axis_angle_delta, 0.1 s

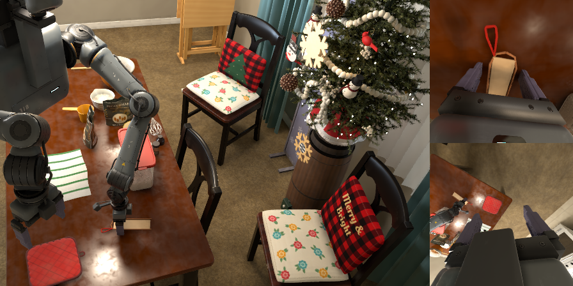R 506 -382 594, 0 0 -100, 0 -100 0, 94. L 371 35 14, 1 0 -100, -57 82 -1, 80. Base. Camera 1074 -728 1467, -30 67 -68, 86 49 11

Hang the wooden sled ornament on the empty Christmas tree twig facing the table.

left position: 0.0 0.0 0.0; rotation: -0.09 0.05 -0.99 0.1; gripper: 4.9
base: 0.0 0.0 0.0
